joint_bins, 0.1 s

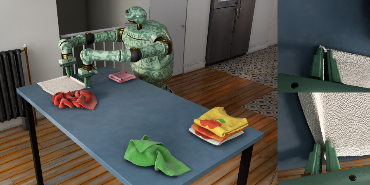R joints 113 9 -88 41 -119 109 85, 717 -107 816, -1 13 -99, 100 4 0, 9. L joints 113 13 -87 45 -119 108 85, 718 127 816, 0 -14 -99, 100 -4 1, 4. Torso joints 120. Base. Camera 1630 1733 1553, -59 -70 -40, -77 64 0

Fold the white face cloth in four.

130 133 129 139 128 130 134 20 130 133 128 138 128 130 133 6 128 128 128 128
